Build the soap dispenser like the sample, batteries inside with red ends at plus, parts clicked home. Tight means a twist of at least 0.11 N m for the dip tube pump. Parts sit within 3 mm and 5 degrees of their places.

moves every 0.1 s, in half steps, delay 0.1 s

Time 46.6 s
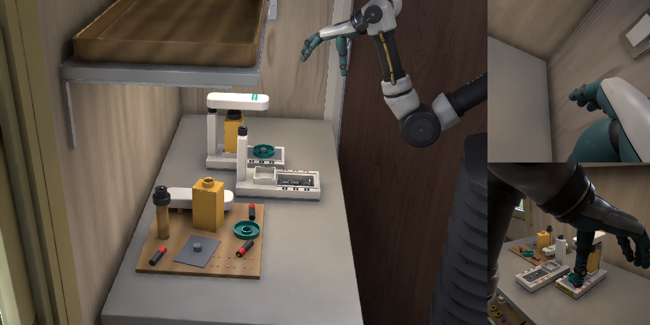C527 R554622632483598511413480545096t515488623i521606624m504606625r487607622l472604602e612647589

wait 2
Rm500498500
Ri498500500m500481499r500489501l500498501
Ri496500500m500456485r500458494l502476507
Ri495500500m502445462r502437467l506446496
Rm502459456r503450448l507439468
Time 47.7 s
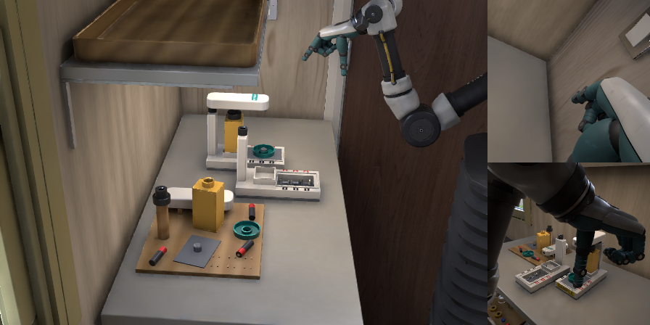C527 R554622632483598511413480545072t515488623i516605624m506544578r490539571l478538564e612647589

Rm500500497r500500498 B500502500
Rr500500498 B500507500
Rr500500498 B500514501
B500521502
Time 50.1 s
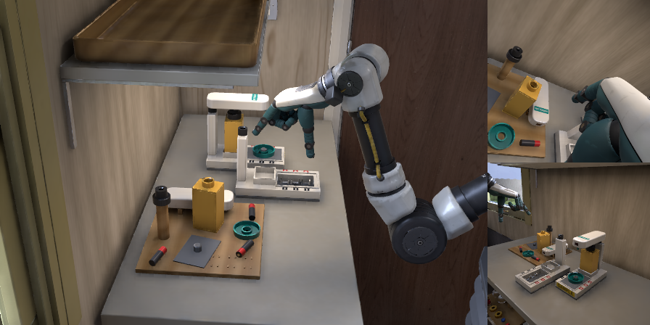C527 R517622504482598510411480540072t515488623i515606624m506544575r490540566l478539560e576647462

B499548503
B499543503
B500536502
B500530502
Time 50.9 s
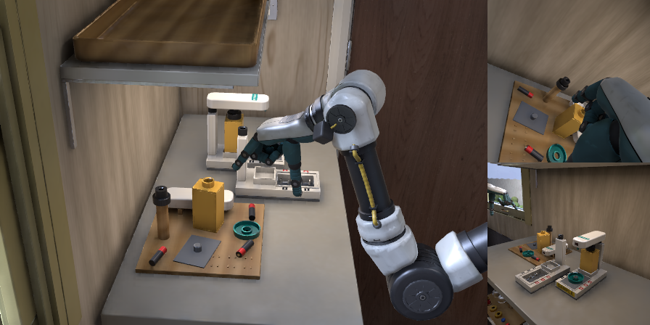C527 R509622473482598510410480539072t515488623i515606624m506544575r490540566l478539560e569647435

hold
hold
R496502499t500511501i500489501
R486508495
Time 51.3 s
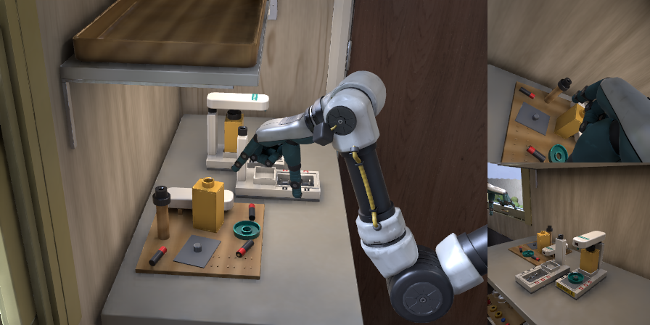C527 R509622473482598510410480539072t515488623i515606624m506544575r490540566l478539560e569647435

R473516493t500514501i500487501
R465522496499498499500t500512500i500487500
R459526499t500513500i500487500
R456528502500498497500t500512500i500488500
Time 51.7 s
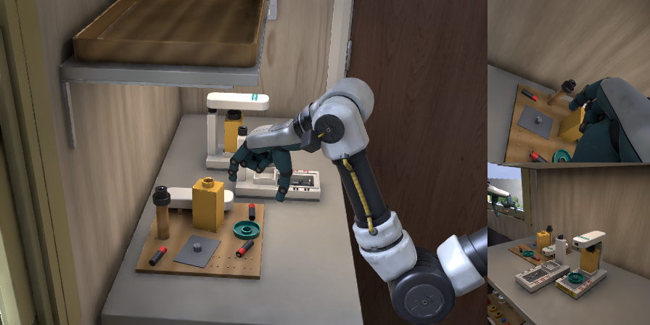C527 R504626473483598509410481539048t515503625i515589625m506544575r490540566l478539560e570648434

R458528501t500512500i500488500
R458528501499500499500t500510500i500488500
R458530501t500509500i500488500
R456528502499498499500t500509500i500495500
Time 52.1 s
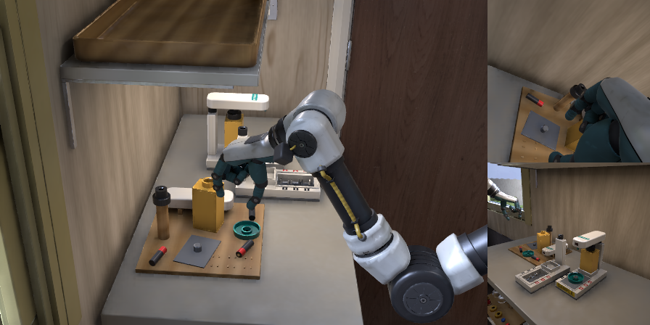C527 R495633473485598508409483538025t515518624i516573625m506544575r490540566l478539560e570647435

R455528501t500508500i499495500
R456528499t500502499i500496499m500500499r500500499l501500499
R458530498499500499500t500503500i500498500m500500499
R457528495499498499500t500503499i500497499
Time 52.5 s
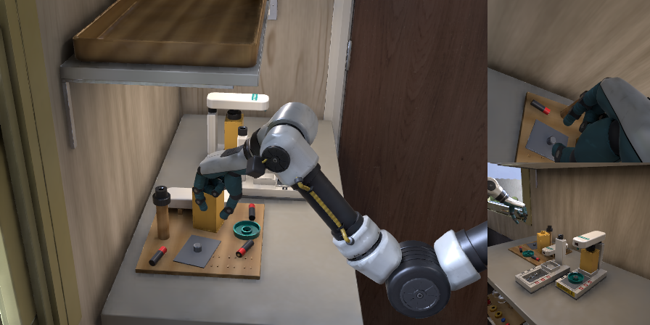C527 R485640474486599507409484538013t515527624i515566625m506544574r490540566l479539560e569646436

R456528494t500502500i499500500m500500501
R456528494501498499500t500502499i500497499m500500501
R457528495t500498500i500502500
R458528498499500499500t500503500i500498500m500500499
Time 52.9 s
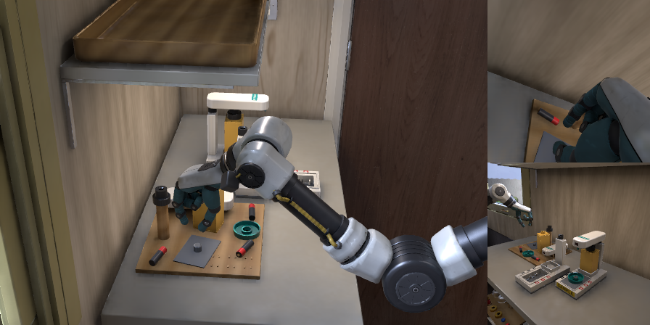C527 R476646473488599507408486537010t515529624i515564625m506543574r490540566l479539559e567643437

R458530504t500506499i500495499m500500497r500500497l500500498
R459526511499498499500
R461528515499498499500t500497501i500502501m500500501r500500501l500500501
R462526519r500500502
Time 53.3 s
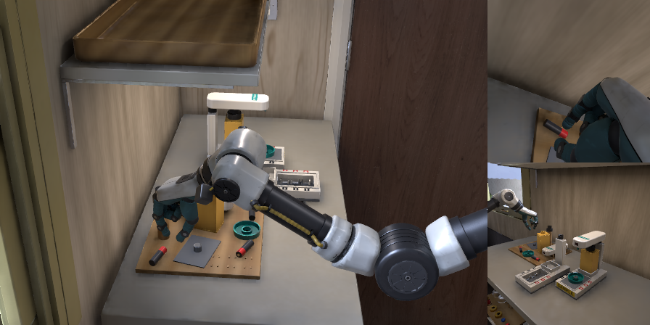C527 R466654475490599505407488536002t515534623i516560624m506543572r490540563l479539557e563637440

R466526520497500500500
R472524520r500500501
R480518514
R490512507
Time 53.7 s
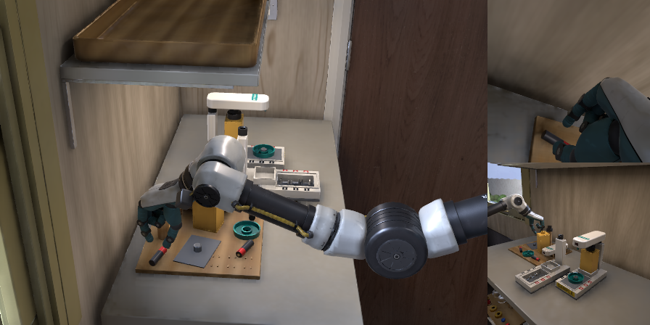C527 R458660480490599503407490536010t515529625i515564626m506543574r490540566l479539560e559631444

hold
R501500499500500500500
hold
hold
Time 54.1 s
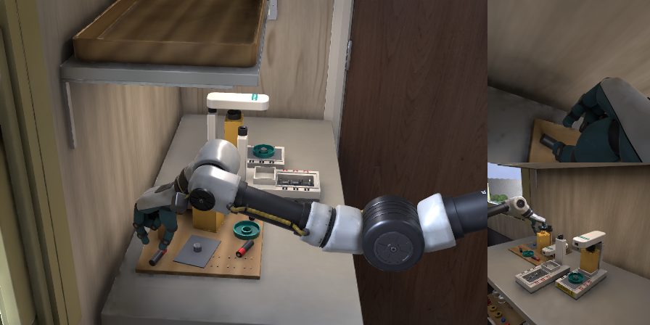C527 R457662480490599503407490536010t515528625i515564626m506543574r490540566l479539560e559630445

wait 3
R504494496
R503494494
hold
hold
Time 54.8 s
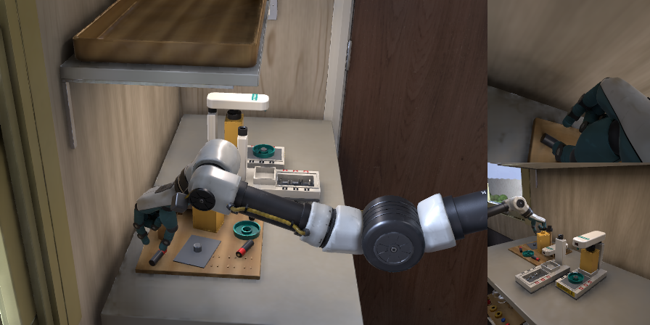C527 R458661480490599503407490536010t515528625i515564626m506543574r490540566l479539560e559630444

hold
R501508499
R503522500500498500500
R503532500
R501532499
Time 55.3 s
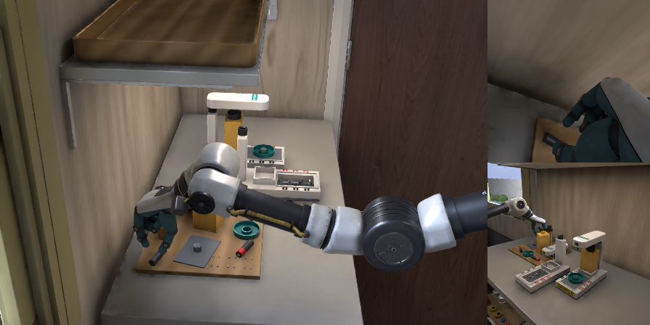C527 R457664480490599503407490536010t515528625i515564626m506543574r490540566l479539560e559630444

R503526497
R503516497
hold
R501498499
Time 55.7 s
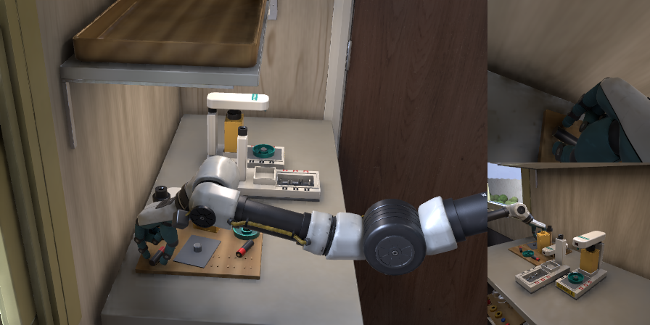C527 R457670480490599503407490535010t515528625i515564626m506543574r490540566l479539560e560632445

Rt500506500i500494500
hold
Rt500506500i501494500
Rt500506500i501494500
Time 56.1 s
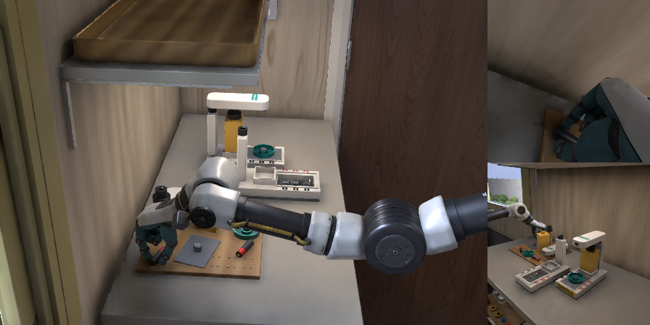C527 R457670480490599503407490535005t515532625i515560626m506543574r490540566l479539560e560632445

Rt500504499i501495499
Rt500509497i501491497m500500498r500501498l500500498
Rt501514495i502486494m500500497r500500497l501500497
Rt501515494i502486494m500500497r500500497
